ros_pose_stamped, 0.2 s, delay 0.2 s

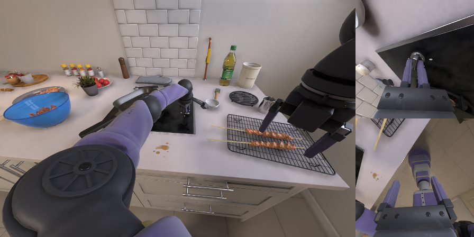R 352 48 241, 0 0 -100, 0 -100 0, 68. L 469 444 32, 33 22 -92, -91 -18 -37, 12. Camera 92 67 422, 48 58 -65, 77 -64 0
right_pose: {position: {x: 0.3516, y: 0.0484, z: 0.2411}, orientation: {x: 1.000, y: 0.000, z: 0.000, w: 0.001}}
right_gripper: {position: 0.0680}
left_pose: {position: {x: 0.4691, y: 0.4443, z: 0.0319}, orientation: {x: -0.764, y: 0.613, z: -0.061, w: 0.191}}
left_gripper: {position: 0.0119}

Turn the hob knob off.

right_pose: {position: {x: 0.3518, y: 0.0486, z: 0.2408}, orientation: {x: 1.000, y: 0.000, z: 0.000, w: 0.001}}
left_pose: {position: {x: 0.4693, y: 0.4445, z: 0.0317}, orientation: {x: -0.534, y: 0.820, z: 0.002, w: 0.206}}
left_gripper: {position: 0.0076}
